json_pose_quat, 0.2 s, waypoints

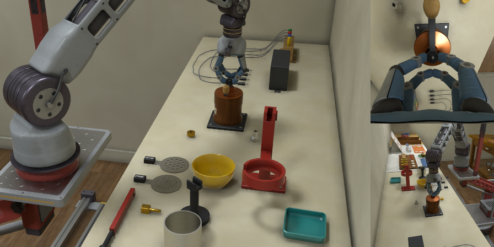R 676 533 977, -1 4 -100, -100 0 1, 16, tips 19 -15 145, 18 17 146, -18 5 141, -18 -4 141. Camera 855 -997 1619, -19 86 -47, 98 21 0
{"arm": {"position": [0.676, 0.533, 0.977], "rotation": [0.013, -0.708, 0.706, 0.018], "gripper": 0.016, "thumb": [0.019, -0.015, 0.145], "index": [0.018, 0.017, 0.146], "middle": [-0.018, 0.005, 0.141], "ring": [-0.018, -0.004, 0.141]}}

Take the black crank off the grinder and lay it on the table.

{"arm": {"position": [0.675, 0.533, 0.998], "rotation": [-0.002, -0.708, 0.706, 0.001], "gripper": 0.001, "thumb": [0.019, 0.018, 0.125], "index": [0.018, -0.030, 0.113], "middle": [-0.018, -0.028, 0.117], "ring": [-0.018, 0.029, 0.116]}}
